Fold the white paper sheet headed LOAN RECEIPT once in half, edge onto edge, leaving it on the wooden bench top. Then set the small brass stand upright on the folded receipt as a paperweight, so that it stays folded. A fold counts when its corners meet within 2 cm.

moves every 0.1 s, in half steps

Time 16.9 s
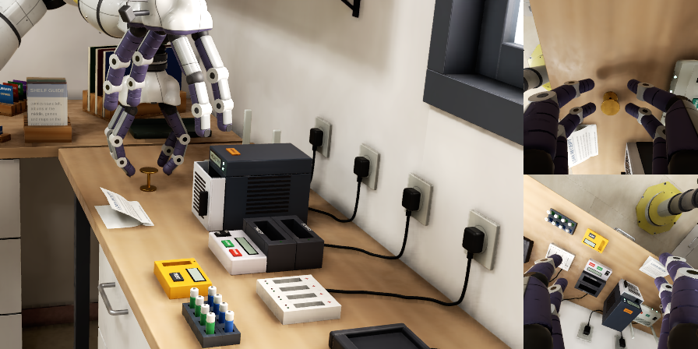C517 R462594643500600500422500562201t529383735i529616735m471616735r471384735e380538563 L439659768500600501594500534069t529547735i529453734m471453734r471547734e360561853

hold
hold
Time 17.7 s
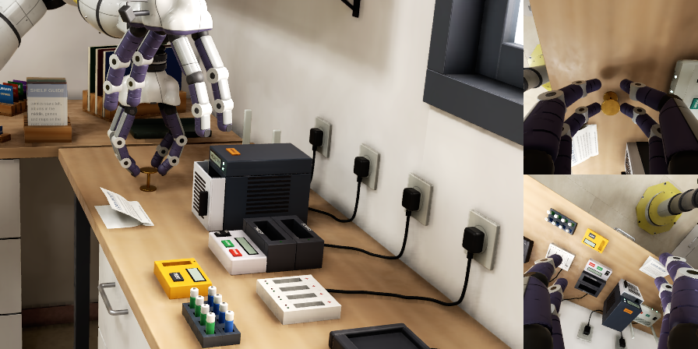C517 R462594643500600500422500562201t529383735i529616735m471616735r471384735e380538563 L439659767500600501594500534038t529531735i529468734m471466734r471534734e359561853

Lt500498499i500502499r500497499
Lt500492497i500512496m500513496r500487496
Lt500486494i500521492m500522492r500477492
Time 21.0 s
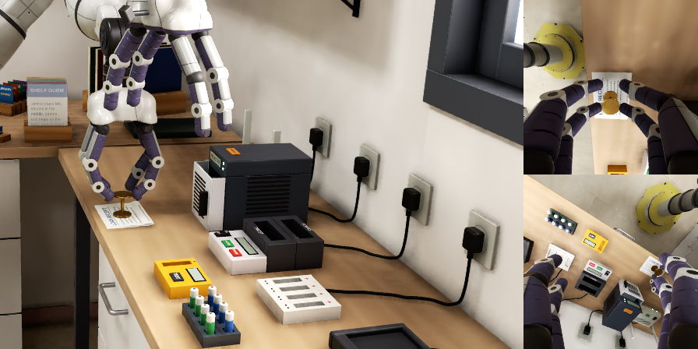C517 R462594643500600500422500562201t529383735i529616735m471616735r471384735e380538563 L430659718500600500594500535033t529529735i529471734m471468735r471532735e373548818

Lm500520493r500480493
Lt500506500i500493500m500514494r500486494
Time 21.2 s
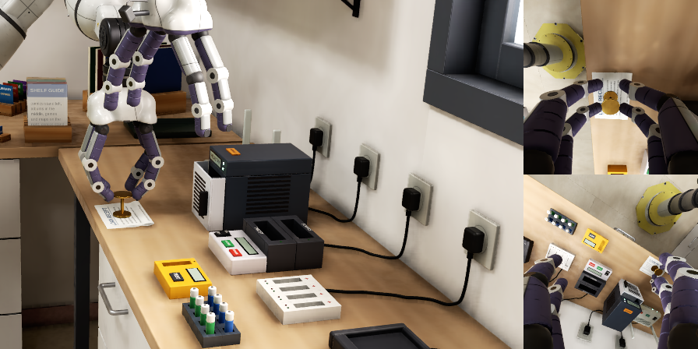C517 R462594643500600500422500562201t529383735i529616735m471616735r471384735e380538563 L430659718500600500594500535033t529529735i529471734m471468735r471532735e373548818

Lt500518500i500481500m500500495r500500495
Lt500518500m500496496r500504496
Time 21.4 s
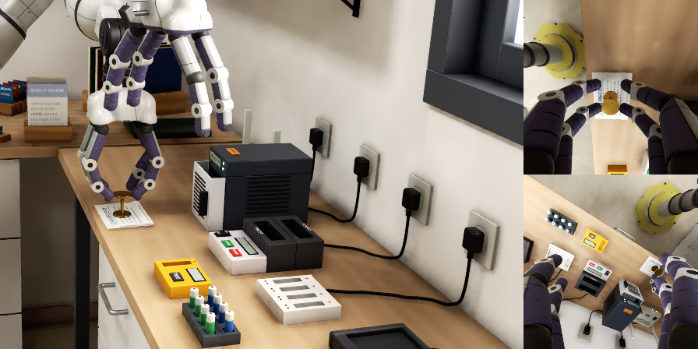C517 R462594643500600500422500562201t529383735i529616735m471616735r471384735e380538563 L430659718500600500594500535046t529536735i529465734m471467734r471533734e373548818

Lm500494497r500507497
Lm500492499r500508499
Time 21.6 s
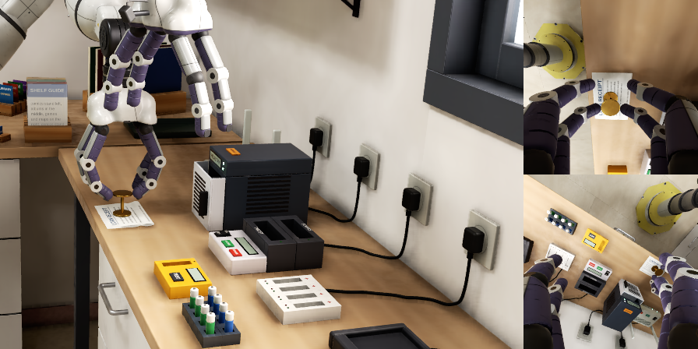C517 R462594643500600500422500562201t529383735i529616735m471616735r471384735e380538563 L430659719500600500594500535066t529546735i529455734m471465731r471535731e373548818

Lm500490502r500510502
Lm500490504r500509504
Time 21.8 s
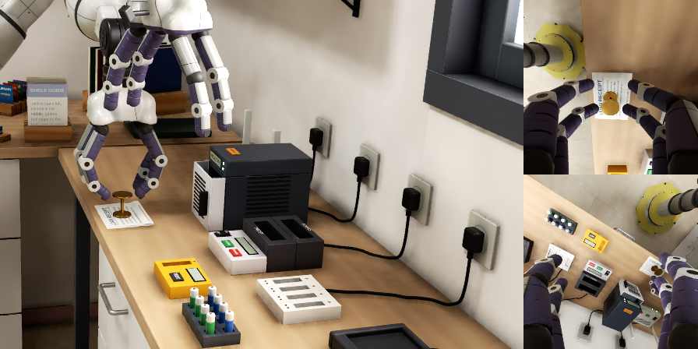C517 R462594643500600500422500562201t529383735i529616735m471616735r471384735e380538563 L430659718500600500594500535070t529548735i529452734m471459731r471541731e373548818

Lr500507503
Lm500496502r500504502
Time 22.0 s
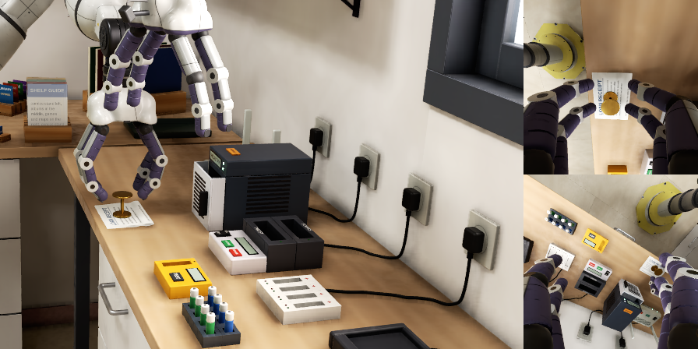C517 R462594643500600500422500562201t529383735i529616735m471616735r471384735e380538563 L430659718500600500594500535071t529548735i529452734m471453734r471547734e373548818

hold
L500496500
L500474503
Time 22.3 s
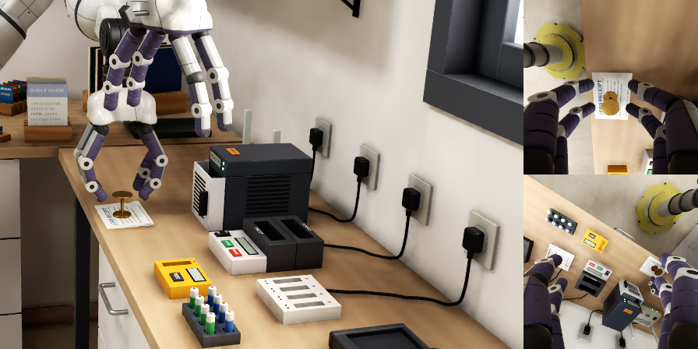C517 R462594643500600500422500562201t529383735i529616735m471616735r471384735e380538563 L430659718500600500594500535071t529548735i529452734m471452735r471548735e373548818

L496448507
L487426521
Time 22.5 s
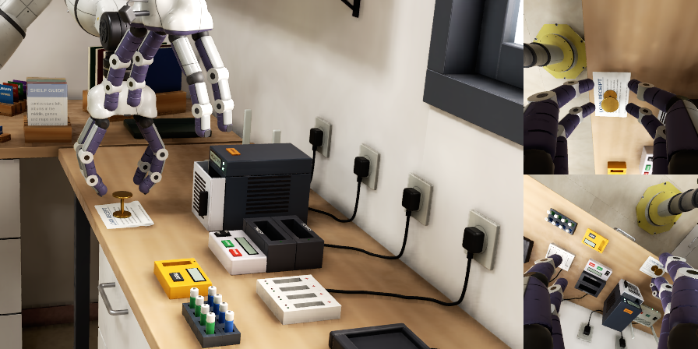C517 R462594643500600500422500562201t529383735i529616735m471616735r471384735e380538563 L430653719500600500594500535071t529548735i529452734m471452735r471548735e371547819

L478420535
L471422548e448482542
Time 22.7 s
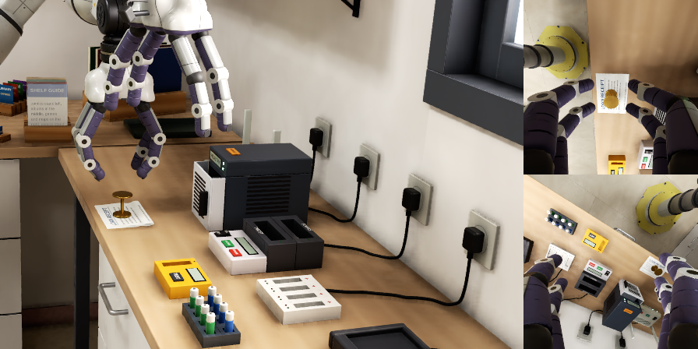C517 R462594643500600500422500562201t529383735i529616735m471616735r471384735e380538562 L428645723501600500594499535071t529548735i529452734m471452735r471548735e367545823

L465432556e446486544
L461444560e447492549
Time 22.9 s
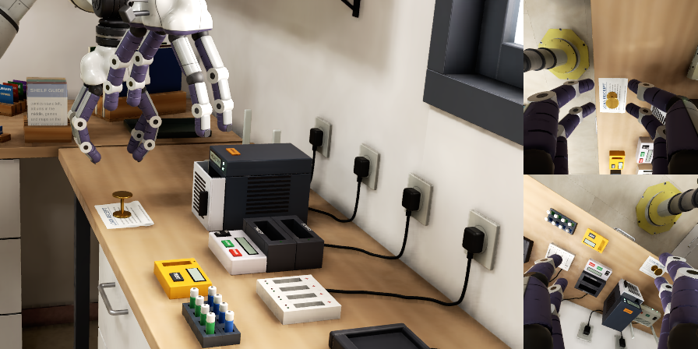C517 R462594643500600500422500562201t529383735i529616735m471616735r471384735e380538562 L424637728501600499594499535071t529548735i529452734m471452735r471548735e361543828

L462452562
L468462553
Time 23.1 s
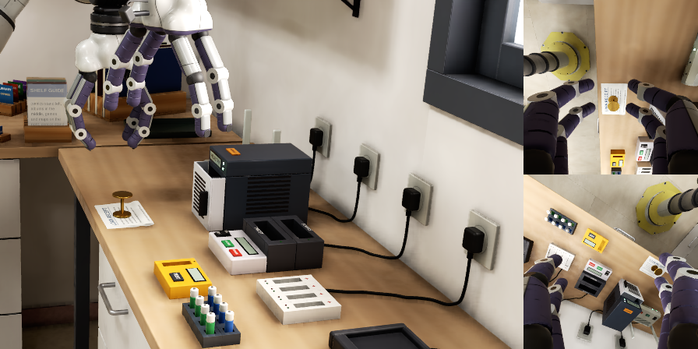C517 R462594643500600500422500562201t529383735i529616735m471616735r471384735e380538562 L420632735501600499594499535071t529548735i529452734m471452735r471548735e355543834

L475474541
L485490522
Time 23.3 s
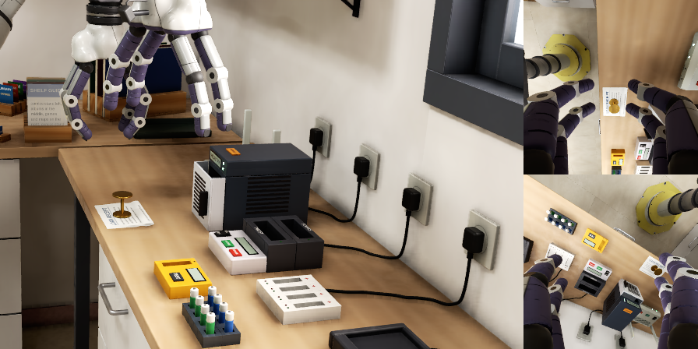C517 R462594643500600500422500562201t529383735i529616735m471616735r471384735e380538562 L418630738502600499594499535071t529548735i529452734m471452735r471548735e351544838

hold
L500502500
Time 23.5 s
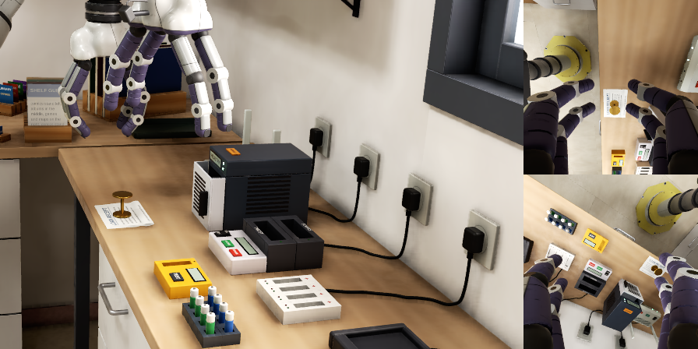C517 R462594643500600500422500562201t529383735i529616735m471616735r471384735e380538562 L417629740501600499594499535071t529548735i529452734m471452735r471548735e351544839

hold
hold
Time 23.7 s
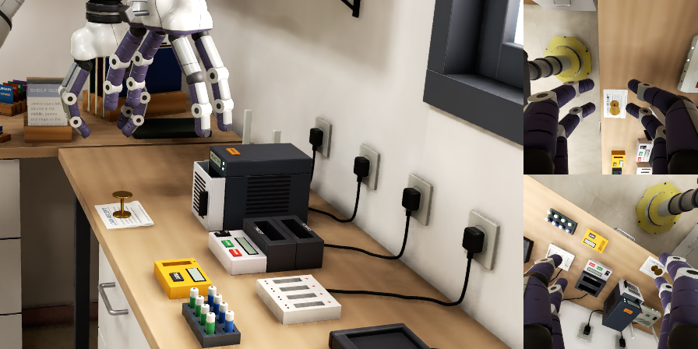C517 R462594643500600500422500562201t529383735i529616735m471616735r471384735e380538563 L417629740500600500594500535071t529548735i529452734m471452735r471548735e351544838

hold
hold
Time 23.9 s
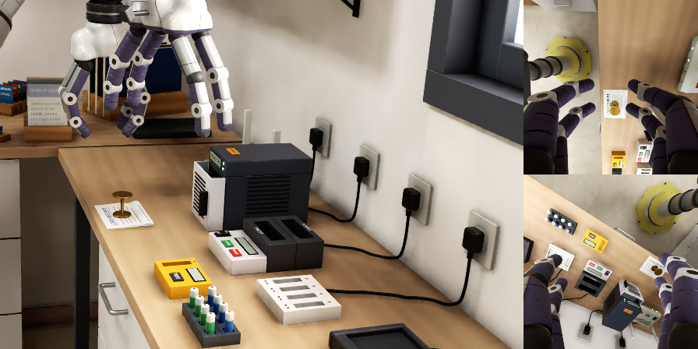C517 R462594643500600500422500562201t529383735i529616735m471616735r471384735e380538563 L417629740500600500594500535071t529548735i529452734m471452735r471548735e351544838

hold
hold
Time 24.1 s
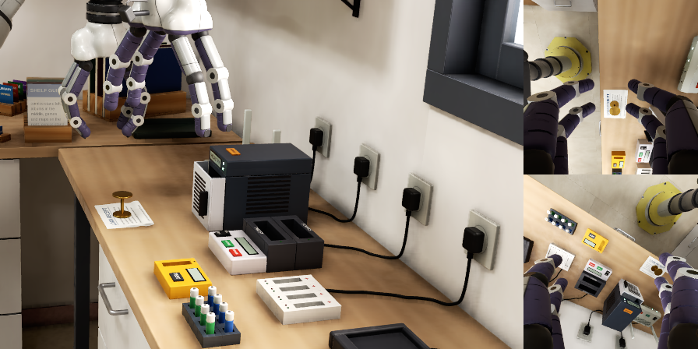C517 R462594643500600500422500562201t529383735i529616735m471616735r471384735e380538563 L417629740500600500594500535071t529548735i529452734m471452735r471548735e352544838

hold
hold
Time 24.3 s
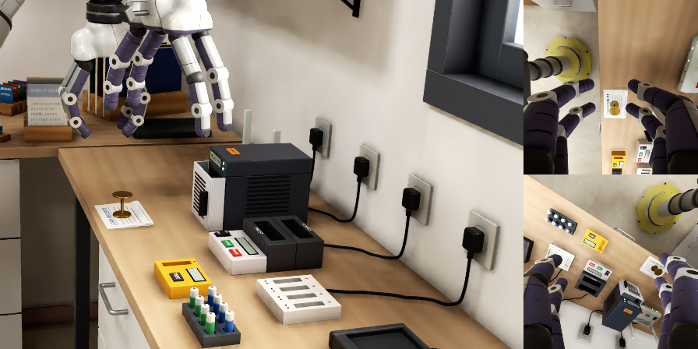C517 R462594643500600500422500562201t529383735i529616735m471616735r471384735e380538563 L417629740500600500594500535071t529548735i529452734m471452735r471548735e352544838

hold
hold
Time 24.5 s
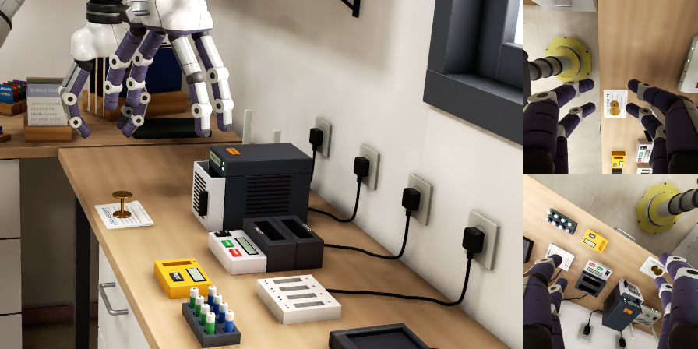C517 R462594643500600500422500562201t529383735i529616735m471616735r471384735e380538563 L417629740500600500594500535071t529548735i529452734m471452735r471548735e352544838

done
